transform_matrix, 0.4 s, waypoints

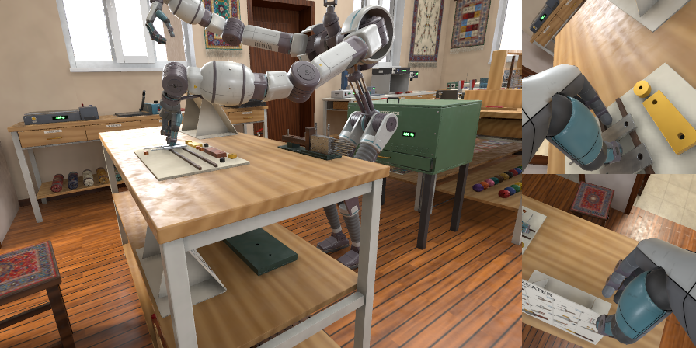R 853 -383 1299, -51 19 -84, 86 11 -50, 30, tips 21 33 153, 30 83 154, 6 83 154. L 970 142 849, 16 2 -99, -10 100 0, 16, tips 22 -32 153, 23 -83 154, 9 -54 93. Camera 1108 1272 1034, -39 -88 -29, -91 42 -4
right matrix: 0.009 0.857 -0.514 0.853 0.975 0.106 0.193 -0.383 0.220 -0.504 -0.835 1.299; gripper: 0.030; thumb: 0.021 0.033 0.153; index: 0.030 0.083 0.154; middle: 0.006 0.083 0.154
left matrix: -0.981 -0.100 0.165 0.970 -0.099 0.995 0.015 0.142 -0.166 -0.001 -0.986 0.849; gripper: 0.016; thumb: 0.022 -0.032 0.153; index: 0.023 -0.083 0.154; middle: 0.009 -0.054 0.093

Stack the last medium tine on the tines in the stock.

right matrix: 0.009 0.857 -0.515 0.853 0.975 0.106 0.193 -0.383 0.220 -0.504 -0.835 1.299; gripper: 0.029
left matrix: -0.981 -0.099 0.164 0.970 -0.098 0.995 0.017 0.143 -0.165 0.001 -0.986 0.847; gripper: 0.010; thumb: 0.021 -0.037 0.153; index: 0.023 -0.080 0.154
